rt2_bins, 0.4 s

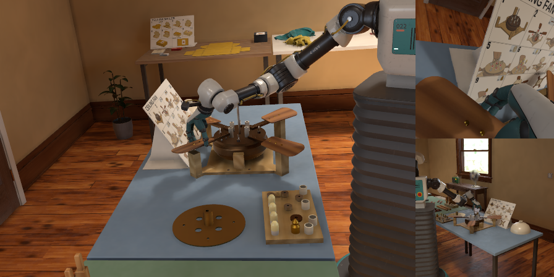R 353 -644 895, 3 11 -99, -27 -96 -11, 70, tips 15 5 125, 23 90 126, 6 89 125, -10 43 56, -22 41 51. Base. Camera 1511 335 1524, -72 -58 -38, -60 80 -9

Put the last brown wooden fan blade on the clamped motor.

0 128 128 121 128 128 128 107 128 128 128 128 128 128 128 128 128 128 128 128 128 128 128 128 128 128
